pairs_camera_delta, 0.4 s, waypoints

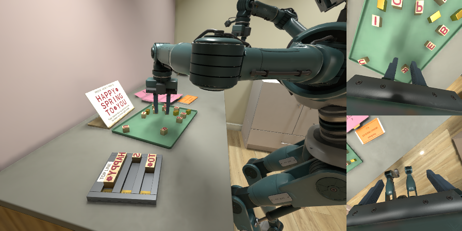R 333 -334 859, -3 90 43, 64 -32 70, 110. L -44 -22 637, -3 90 44, 100 6 -4, 33. Base. Camera 338, 3 -90 -43

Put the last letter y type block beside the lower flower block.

R: position x=+0 y=+0 z=+0 | L: position x=+11 y=-60 z=+138 rotation rx=+0.3 ry=+0.8 rz=+0.2 | base forward=+0 left=+0 turn_left=+0.0
